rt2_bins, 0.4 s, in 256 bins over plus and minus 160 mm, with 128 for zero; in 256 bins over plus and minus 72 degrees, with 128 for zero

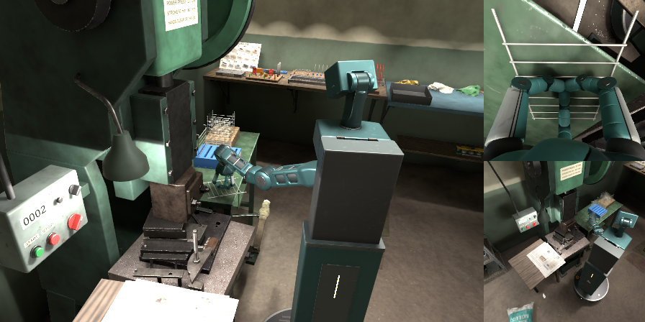R 486 446 801, -1 3 -100, -99 11 2, 2, tips 0 -8 137, 7 4 138, -10 6 137. Base. Camera -987 257 1754, 88 6 -47, 8 -100 3

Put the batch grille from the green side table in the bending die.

0 128 128 136 128 128 128 255 128 129 126 126 127 126 133 125 126 128 128 128
